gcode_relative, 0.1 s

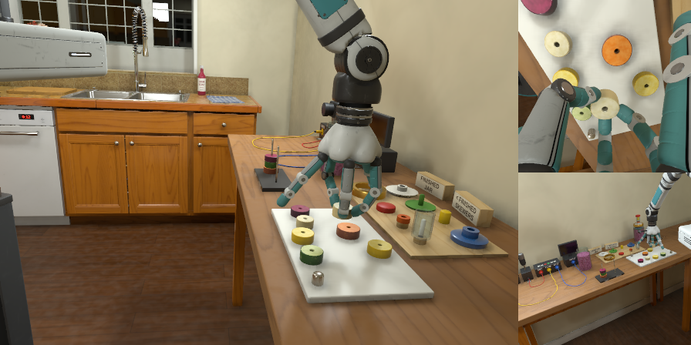R 640 189 94, 1 0 -100, 61 -80 0, 28, tips 0 -21 145, 104 -34 137, 13 18 146, -13 18 146, -105 -34 136. Camera 624 -451 341, -21 93 -30, 97 23 5

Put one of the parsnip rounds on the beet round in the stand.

G91 G1 X-9.9 Y18.8 Z7.8 A-0.1 B0.1 C1.9 S12.9
M100 (thumb) 0.0 -0.2 1.5
M100 (index) -0.9 0.1 1.0
M100 (ring) -0.4 -1.0 -0.5
M100 (little) 1.5 0.5 0.8
